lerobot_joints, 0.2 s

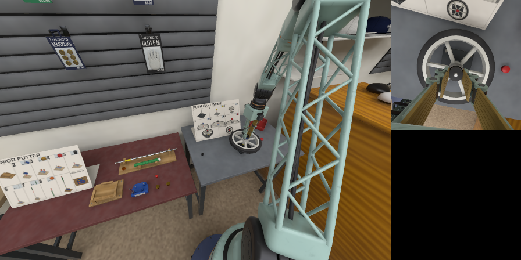R joints 34 39 112 0 29 142, 619 -394 141, 0 0 -100, 7 -100 0, 35. Torso joints 161. Camera 60 185 798, 72 -23 -66, -30 -95 0
{"j1.pos": 33.8, "j2.pos": 38.6, "j3.pos": 112.3, "j4.pos": 0.0, "j5.pos": 29.2, "j6.pos": 142.4, "grip.pos": 20, "t1.pos": 160.5}

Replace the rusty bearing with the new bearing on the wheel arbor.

{"j1.pos": 33.8, "j2.pos": 38.6, "j3.pos": 112.3, "j4.pos": 0.0, "j5.pos": 29.1, "j6.pos": 161.2, "grip.pos": 0, "t1.pos": 160.6}
